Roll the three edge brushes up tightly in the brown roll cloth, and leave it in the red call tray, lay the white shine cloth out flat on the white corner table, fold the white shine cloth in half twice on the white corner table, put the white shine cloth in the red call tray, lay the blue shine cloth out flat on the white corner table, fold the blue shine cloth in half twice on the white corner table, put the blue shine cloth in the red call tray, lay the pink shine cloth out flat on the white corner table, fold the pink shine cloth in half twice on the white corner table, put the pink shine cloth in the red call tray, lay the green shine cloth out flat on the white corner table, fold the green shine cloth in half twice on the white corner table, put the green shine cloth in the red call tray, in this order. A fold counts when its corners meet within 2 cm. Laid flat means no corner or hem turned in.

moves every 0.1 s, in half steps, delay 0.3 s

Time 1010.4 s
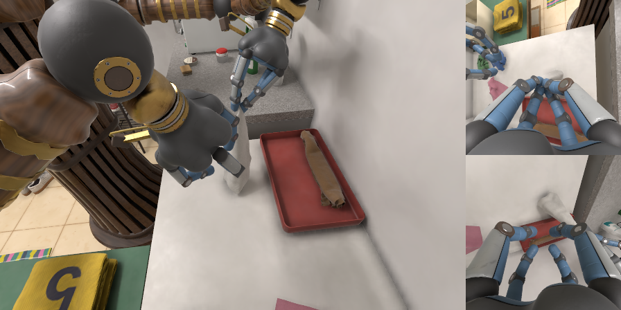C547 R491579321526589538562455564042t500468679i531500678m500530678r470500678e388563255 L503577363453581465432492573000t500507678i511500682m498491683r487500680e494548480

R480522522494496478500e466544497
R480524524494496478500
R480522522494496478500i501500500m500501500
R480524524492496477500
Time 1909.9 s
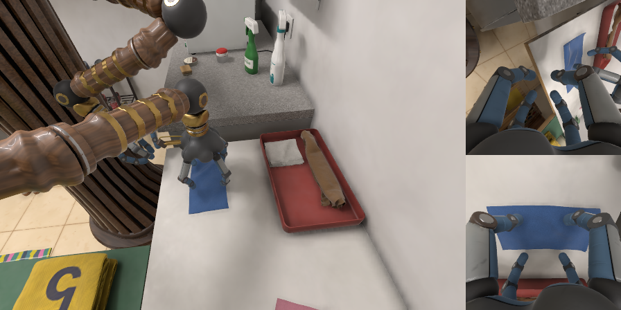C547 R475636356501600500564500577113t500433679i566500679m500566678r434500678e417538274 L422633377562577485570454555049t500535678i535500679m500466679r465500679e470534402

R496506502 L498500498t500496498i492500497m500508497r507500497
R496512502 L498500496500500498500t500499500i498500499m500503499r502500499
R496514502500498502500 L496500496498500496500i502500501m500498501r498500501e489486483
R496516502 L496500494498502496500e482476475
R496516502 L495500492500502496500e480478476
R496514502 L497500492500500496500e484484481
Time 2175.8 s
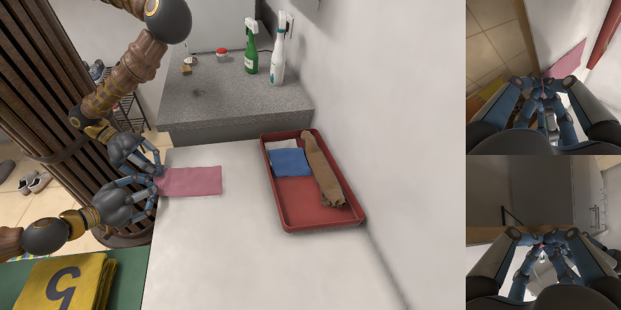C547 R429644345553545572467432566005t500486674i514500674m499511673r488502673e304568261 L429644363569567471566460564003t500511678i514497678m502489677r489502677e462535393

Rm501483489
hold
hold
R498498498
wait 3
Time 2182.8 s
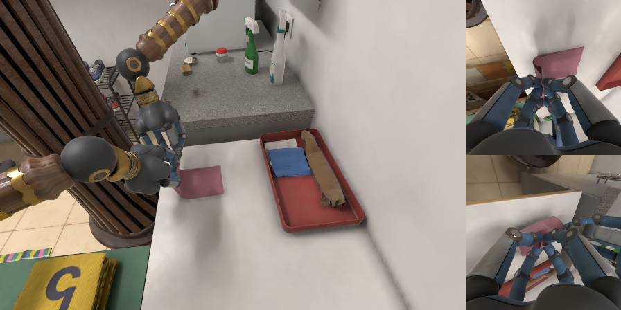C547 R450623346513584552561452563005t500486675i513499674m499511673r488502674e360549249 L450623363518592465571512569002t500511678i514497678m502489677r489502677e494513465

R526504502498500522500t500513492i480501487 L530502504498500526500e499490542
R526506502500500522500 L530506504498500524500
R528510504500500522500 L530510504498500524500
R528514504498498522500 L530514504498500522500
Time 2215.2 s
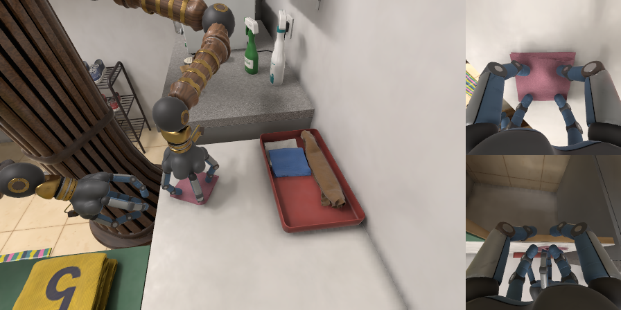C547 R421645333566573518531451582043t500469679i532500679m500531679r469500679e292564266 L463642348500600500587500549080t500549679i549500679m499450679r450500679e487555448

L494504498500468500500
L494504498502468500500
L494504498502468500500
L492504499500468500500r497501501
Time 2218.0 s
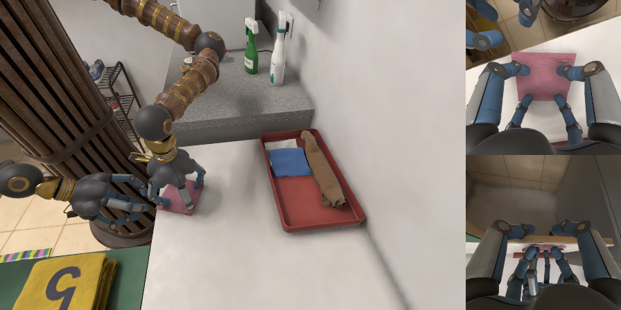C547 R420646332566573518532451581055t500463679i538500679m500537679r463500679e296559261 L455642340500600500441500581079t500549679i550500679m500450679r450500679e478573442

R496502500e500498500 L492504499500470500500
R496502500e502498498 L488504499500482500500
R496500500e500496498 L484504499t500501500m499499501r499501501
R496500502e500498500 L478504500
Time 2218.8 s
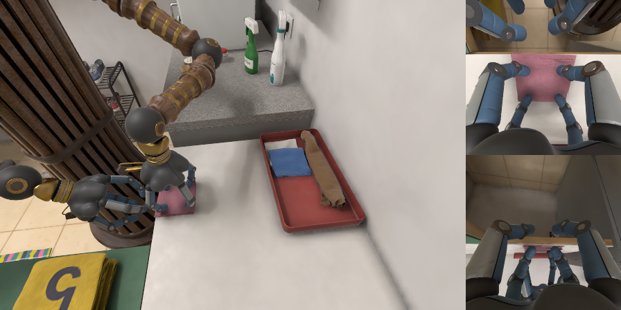C547 R419646332566573518531451582055t500463679i538500679m500537679r463500679e295558261 L450642338500600500422500563081t500550679i549499679m500449679r450501679e475577440

R498500502 L482504501m501501500r500500499
hold
Li503501501
Lm501501500r500499500
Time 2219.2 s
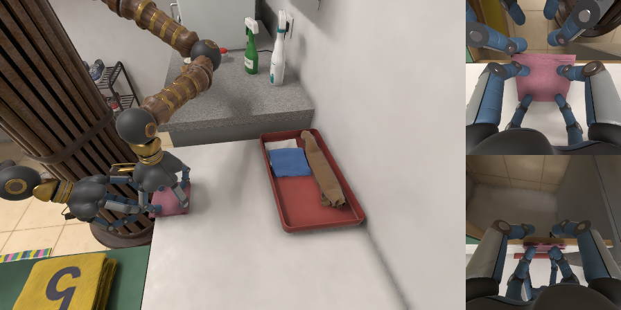C547 R419647332566573518531451581055t500463679i538500679m500537679r463500679e294558262 L446642338500600500422500563081t500550679i549499679m500449679r450501679e474577438

Lr500499501
Rt500499500i501500500m500501500r499500500 Li504501501
L496504502
L494504502
L492504503
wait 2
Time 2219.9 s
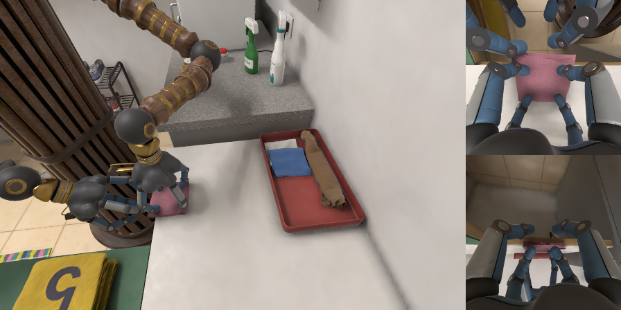C547 R419647332566573518531451582057t500462679i538500679m500538679r462500679e294558262 L445642338500600500422500562080t500550679i550500679m500450679r450500679e474577438

L496502502
L498498502
L500494504
L502486506i502501500
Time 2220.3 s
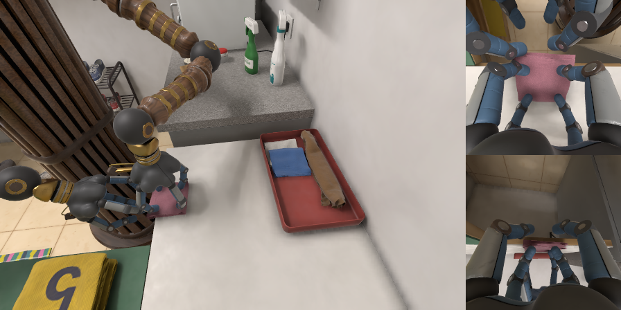C547 R419647332566573518531451582057t500462679i538500679m500538679r462500679e294558262 L445642338500600500422500563080t500550679i550500679m500450679r450500679e474578438

L504478506i500501500
L506476506i498500499e510484499
L505478508t500497500i496499500m499503500r504500500
L501480516t500496500i494499500m499504500
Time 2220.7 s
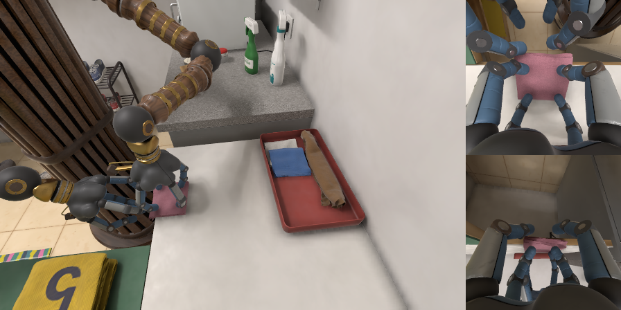C547 R419647332566573518531451581057t500462679i538500679m500538679r462500679e294558262 L445639338499600500422499563080t500550679i553501679m501450679r450500679e474577439

L500484524502502500500t500499500i499499500m500501500r501500500
L499486536502506498500t500495499i492500498m500507498r508500498
L496486548504508498500t500499500i498500500m500501500r501500500
L496486556504510496500t500496499i494500498m500505498r506500498e513492533
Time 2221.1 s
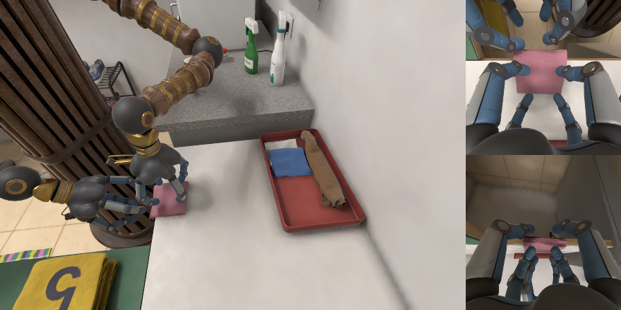C547 R419647332566573518531451581057t500462679i538500679m500538679r462500679e294558261 L446635341499600500422499563074t500547679i548500679m500453679r453500679e476575441

L495488561504514496500t500501501i501500501m500498501r498500501e525468534
L495490561506514496500e533450532
L497490558506514496500i502500501r497500501e524460526
L496492550506516496500
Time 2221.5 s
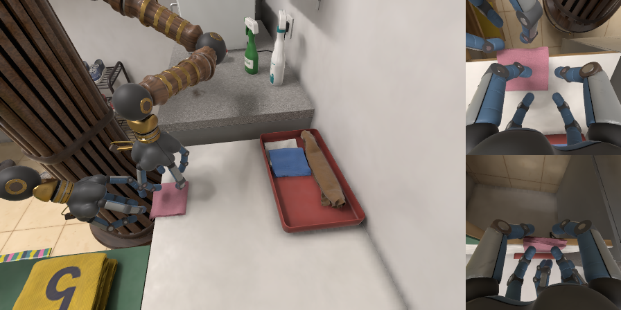C547 R419647332566573518531451582057t500462679i538500679m500538679r462500679e294558262 L445633353503600502428501569068t500544678i544500678m500457678r457500678e480572449

L495494543508516495500t500496500i497500500m500503500r503500500
L493496533508516495500t500494500i495500500m500505500r505500500e514466501
L494498527506516494500i495500500r505500500e519446492
L494498523506518494500t500496499i495500499m500504499r505500499e515454489
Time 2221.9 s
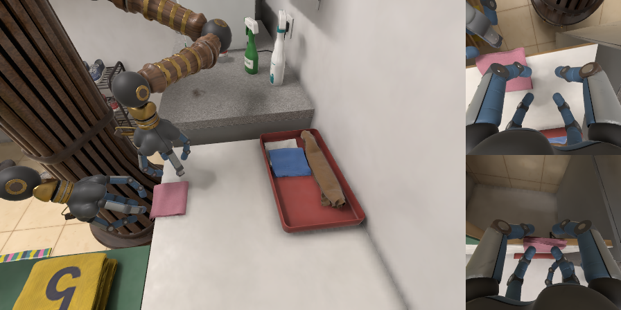C547 R419647332566573518531451582057t500462679i538500679m500538679r462500679e294558262 L445631364507600505437500577071t500545679i545500679m500455679r455500679e484566454

L492498523507520493500t500493497i489500496m500510496r511500496
R498498502 L490496521507522493500t500500499i499500500m500501500r501500500
L487498519507522493500t500502501r498500501
L487498517507522491500
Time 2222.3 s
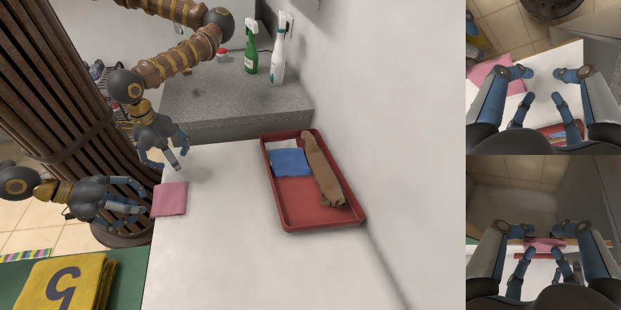C547 R419647331566573518531451581057t500462679i538500679m500538679r462500679e294558262 L444631369513599508448500586057t500538678i538500678m500462678r462500678e487557453

L487498517507524491500e502476476
L485498515507526491500e505456467
L485498515507526491500e505442459
L485498515509526491500e501452460
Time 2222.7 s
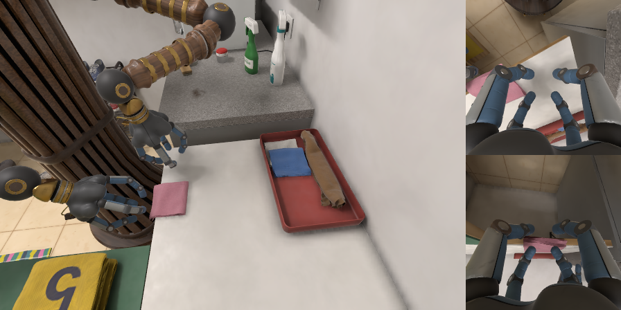C547 R419647332566573518531451582057t500462679i538500679m500538679r462500679e294558262 L441631373521597511464498593060t500540679i539500679m500461679r461500679e488553449

L483498513509526491500e495474462
L483500511509526491500e495482466
Rt500498500i502500500m500502500r498500500 L485498511507526491500
R500498502 L485498511507526491500
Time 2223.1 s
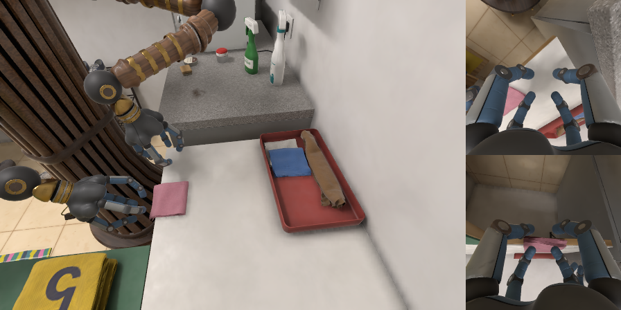C547 R419647331566573518531451581057t500462679i538500679m500538679r462500679e294558262 L438631375530595511484493598060t500540679i539500679m500461679r461500679e488543441

R502498504 L485500509507524491500t500497500i498500500m500502500r502500500
R506498506 L485500507507524491500t500497499i496500499m500503499r504500499
R509500507 L485500507507526489500t500492497i489500496m500510496r511500496e487478457
R511500507 L481500508509528489500t500498500i498500500m500501500r502500500e484462445
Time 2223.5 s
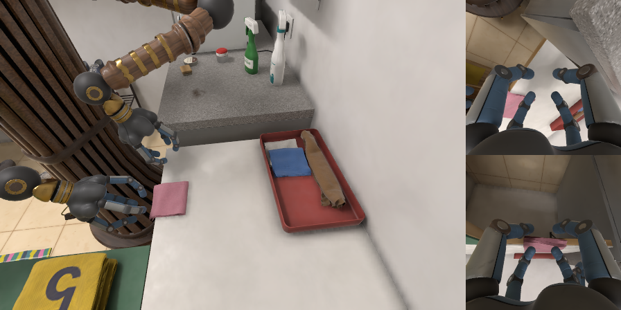C547 R419647332566573518531451582060t500460679i540500679m500540679r460500679e295558261 L436631377539592510503488599059t500539679i539500679m500461679r461500679e486540434

R513498507 L479498508509530489500t500496498i495500498m500506498r505500498e477450436
R515496507498502500500 L479500508509530489500t500503501i505500502m500496502r495500502e475464442
R517496509 L479500508509530489500m500497502e476478450
R517498511 L477500508509532489500t500503502
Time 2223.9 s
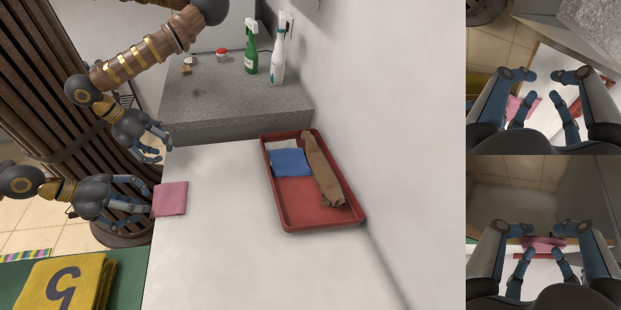C547 R422647333566573518531451581061t500460679i540500679m500540679r460500679e298560261 L432631378548588506523481595049t500534678i533500677m500466677r467500677e483532422

R517500509 L477502508511532489500
R515498507 L476502506511530489500
R515498507 L476502506509530489500
R515498507 L476500506507528489500
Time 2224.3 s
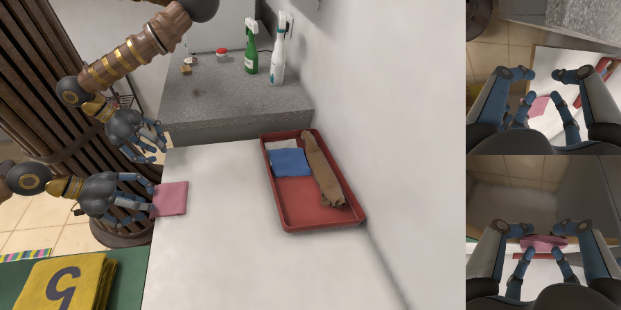C547 R426647334566573517532452582061t500460679i540500679m500540679r460500679e302564261 L428631379556583500543471585054t500537679i536500678m500463679r463500678e477529411

R514498505 L478500506507526491500
R514498505 L480500506507526491500e471490462
R514498505 L482502505507524491500
R516498505 L484502503507520493500
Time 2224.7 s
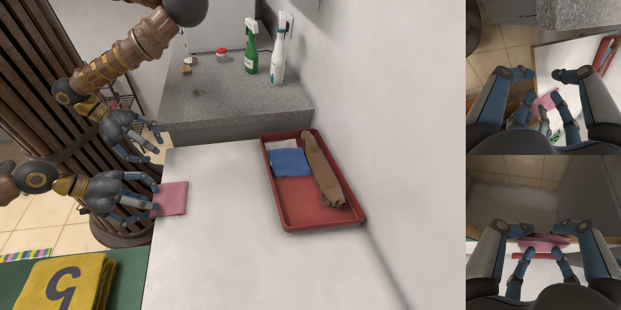C547 R429647335566573517532452582061t500460679i540500679m500540679r460500679e306566260 L423631380561579492558462572054t500537679i537500678m500463679r463500678e471529402

R516498505 L486500505506516494500
R514498505 L488500505504514496500
R510500505 L490500505502510496500
R508500503
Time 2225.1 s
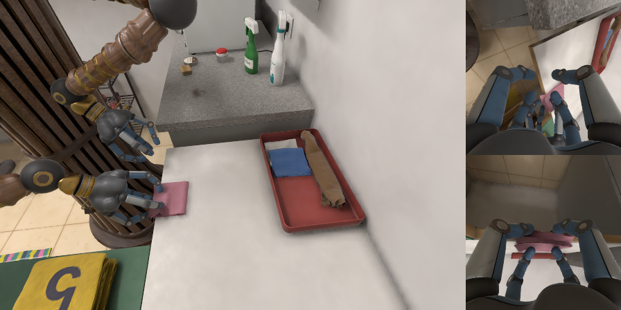C547 R433647336566573517532452582061t500460679i540500679m500540679r460500679e310567259 L420631380564576486566455559054t500537679i537500678m500463679r463500678e465528395

R506498504
hold
R500498502
hold
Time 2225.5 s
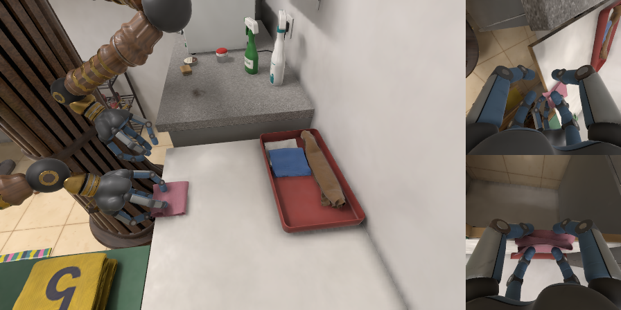C547 R435647336566573517532452582061t500460679i540500679m500540679r460500679e312569259 L419632380565575484568453556054t500537679i537500678m500463679r463500678e463528393

hold
hold
R496496502t500498500i501500500m500502500r498500500
R492494503500500498500i502500500
R488494503t500495500i505500500m500505500r495500500
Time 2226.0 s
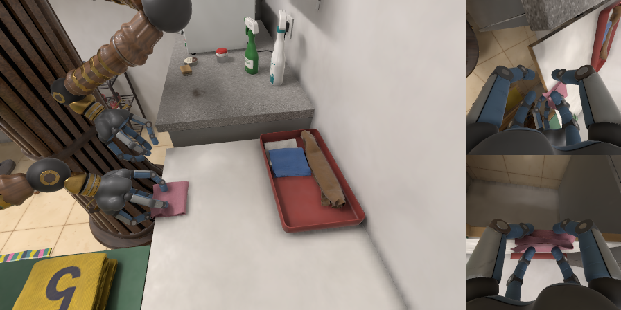C547 R435647336566573517532452582061t500460679i540500679m500540679r460500679e312569259 L419632380565575484568453556054t500537679i537500678m500463679r463500678e463528393

R486496501
R486498501
R488500501m500502500r498500500
R492500503t500494500i506500500m500507500r493500500
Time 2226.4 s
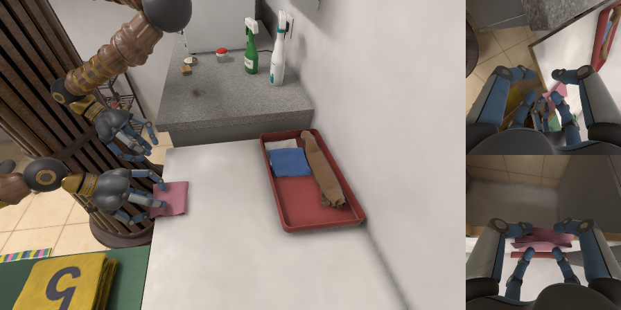C547 R433646336566573517532452582069t500455679i544500679m500544679r456500679e310568259 L419632380565575484568453556054t500537679i537500678m500463679r463500678e463528394

R494502502t500492500i509500500m500509500r491500500
R496502502m500507500
R496502502i504500500
R498504502
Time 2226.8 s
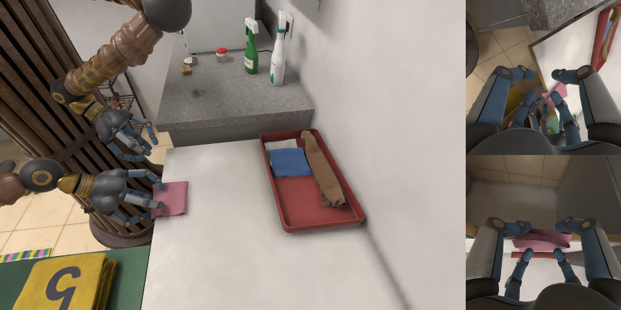C547 R431646336566573517532452582081t500450679i550500679m500550679r450500679e308567260 L419632380565575484568453556054t500537679i537500678m500463679r463500678e463528394

R498504502
R498504504
hold
R498500502
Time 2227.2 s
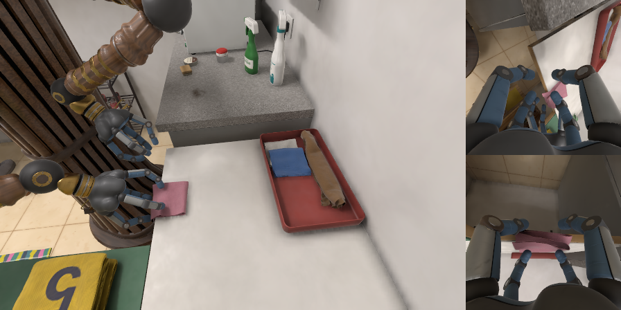C547 R431647336566573517532452582087t500447679i554500679m500553679r446500679e307568260 L419632380565575484568453556054t500537679i537500678m500463679r463500678e463528394

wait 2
R502500504500504500500t500498500i502500500m500502500r498500500
R506500504500508500500t500497500i503500500m500503500r497500500
R510500505500510502500
R512500505500510502500
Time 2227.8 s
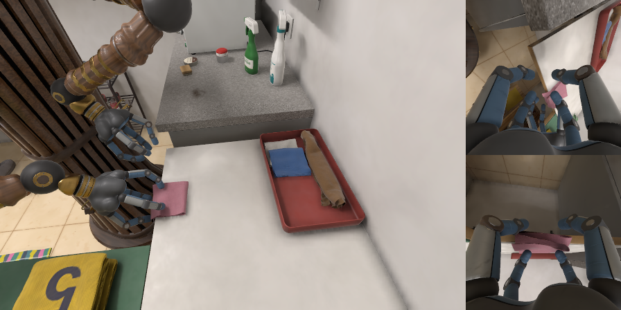C547 R431648336566573517532452581087t500447679i554500679m500554679r446500679e307569261 L419632380565575484568453556054t500537679i537500678m500463679r463500678e463528394

R516500505500510500500
R518500505498508500500
R518500505498506500500
R519498507500506500500
